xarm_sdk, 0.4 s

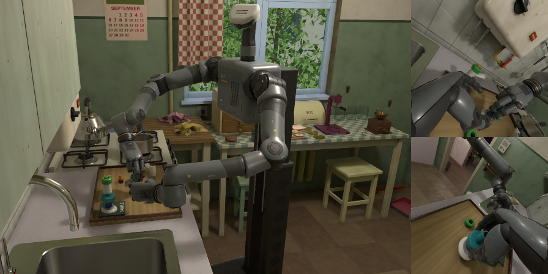R 561 54 96, -1 5 -100, -5 100 5, 40, tips 18 18 123, 26 75 125, 6 74 124, -14 43 56. L 578 181 127, -24 -95 -20, -96 22 15, 35, tips 17 -11 124, 27 -81 125, 6 -44 75, -13 -40 67. Camera 864 1374 726, -39 -86 -33, -91 41 2
right.set_servo_cartesian([560.7, 54.0, 96.5, 177.3, -0.3, -177.1])
right.set_gripper_position(355)
right.move_thumb(18.2, 17.9, 123.5)
right.move_index(26.1, 74.6, 124.6)
right.move_middle(5.6, 74.5, 124.5)
right.move_ring(-13.6, 43.1, 56.5)
left.set_servo_cartesian([578.1, 181.2, 126.7, 143.2, -75.3, -66.8])
left.set_gripper_position(306)
left.move_thumb(16.9, -11.5, 123.7)
left.move_index(26.7, -81.1, 125.0)
left.move_middle(5.6, -43.9, 74.5)
left.move_ring(-13.1, -40.0, 66.7)

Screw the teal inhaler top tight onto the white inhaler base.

right.set_servo_cartesian([549.6, 33.0, 111.3, 177.4, -0.6, -163.6])
right.set_gripper_position(222)
right.move_thumb(21.9, 58.9, 108.6)
right.move_index(24.1, 53.2, 118.6)
right.move_middle(5.6, 53.7, 117.3)
right.move_ring(-13.5, 43.2, 56.5)
left.set_servo_cartesian([566.3, 109.7, 92.7, 143.2, -75.4, -66.7])
left.set_gripper_position(308)
left.move_thumb(17.0, -11.3, 123.6)
left.move_index(27.1, -81.2, 125.1)
left.move_middle(5.6, -43.9, 73.9)
left.move_ring(-13.2, -40.0, 66.2)
